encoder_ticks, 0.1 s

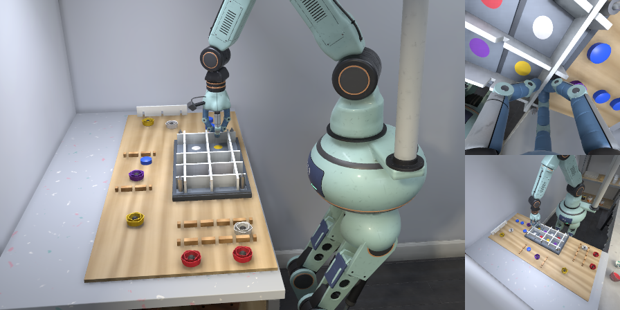R joints 27 26 123 2 25 62, 350 -196 63, -1 -4 -100, -1 -100 4, 0, tips 0 -10 144, 5 5 143, -5 5 144. Torso joints 300. Base. Camera 448 1194 685, -9 -89 -45, -99 11 0
2356,2344,3443,2066,2336,2759,0,0,-10,144,5,5,143,-5,5,144,300,0,0,2048

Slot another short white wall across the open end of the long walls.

2356,2345,3443,2066,2335,2759,15,0,1,138,-8,-3,133,8,-3,133,300,0,0,2048
